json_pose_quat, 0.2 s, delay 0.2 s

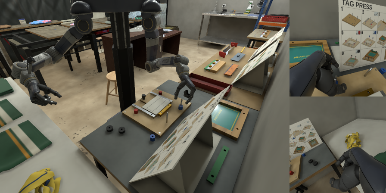R 511 -302 141, 0 82 -57, 100 0 0, 25, tips 15 19 124, 15 74 125, 7 44 74, -10 40 66, -22 39 60. L 506 326 88, 49 -50 -71, -71 -70 0, 32, tips 15 -14 124, 16 -79 126, 6 -43 74, -10 -40 66, -22 -39 60. Base. Camera 1129 81 561, -82 6 -58, 8 100 -1
{"right": {"position": [0.511, -0.302, 0.141], "rotation": [0.326, -0.627, -0.627, -0.328], "gripper": 0.025, "thumb": [0.015, 0.019, 0.124], "index": [0.015, 0.074, 0.125], "middle": [0.007, 0.044, 0.074], "ring": [-0.010, 0.040, 0.066], "little": [-0.022, 0.039, 0.060]}, "left": {"position": [0.506, 0.326, 0.088], "rotation": [0.147, 0.852, -0.359, 0.351], "gripper": 0.032, "thumb": [0.015, -0.014, 0.124], "index": [0.016, -0.079, 0.126], "middle": [0.006, -0.043, 0.074], "ring": [-0.010, -0.040, 0.066], "little": [-0.022, -0.039, 0.060]}, "base": [0.000, 0.000, 0.000]}

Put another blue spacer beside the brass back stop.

{"right": {"position": [0.511, -0.301, 0.141], "little": [-0.021, 0.039, 0.060]}, "left": {"position": [0.569, 0.263, 0.099], "rotation": [0.142, 0.852, -0.407, 0.297], "gripper": 0.033, "middle": [0.006, -0.043, 0.075], "little": [-0.021, -0.039, 0.060]}}
